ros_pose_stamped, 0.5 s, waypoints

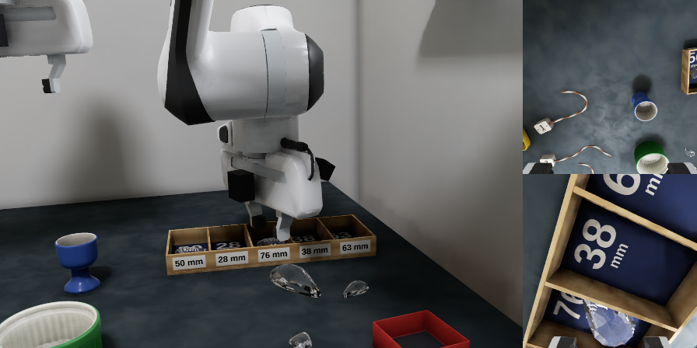R 667 -191 43, 0 0 -100, -84 -54 0, 46. L 634 120 250, 0 0 -100, 0 -100 0, 80. Camera 4 -205 267, 97 3 -22, 2 -100 -4
right_pose: {position: {x: 0.6668, y: -0.1911, z: 0.0426}, orientation: {x: -0.877, y: 0.481, z: 0.001, w: 0.001}}
right_gripper: {position: 0.0465}
left_pose: {position: {x: 0.6335, y: 0.1197, z: 0.2496}, orientation: {x: 1.000, y: 0.001, z: 0.000, w: 0.000}}
left_gripper: {position: 0.0800}

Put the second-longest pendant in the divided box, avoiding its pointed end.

right_pose: {position: {x: 0.6666, y: -0.1911, z: 0.0242}, orientation: {x: -0.877, y: 0.481, z: 0.001, w: 0.002}}
right_gripper: {position: 0.0471}
left_pose: {position: {x: 0.6335, y: 0.1197, z: 0.2496}, orientation: {x: 1.000, y: 0.000, z: 0.000, w: 0.000}}
